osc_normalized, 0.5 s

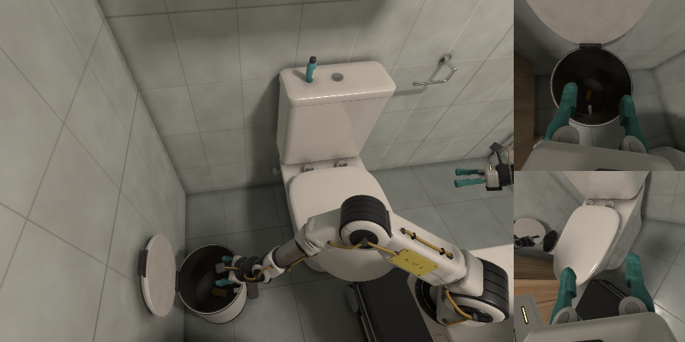R 381 -73 652, 40 70 -59, 65 -67 -35, 72. L 248 714 478, 23 67 -71, 94 -33 0, 60. Camera 13 636 1357, 57 -8 -82, -14 -99 0

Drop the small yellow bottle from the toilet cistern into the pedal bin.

[0.000, 0.000, 0.000, 0.000, 0.000, 0.000, -1.00, -0.004, -0.018, 0.035, 0.000, 0.000, 0.000, -0.68]
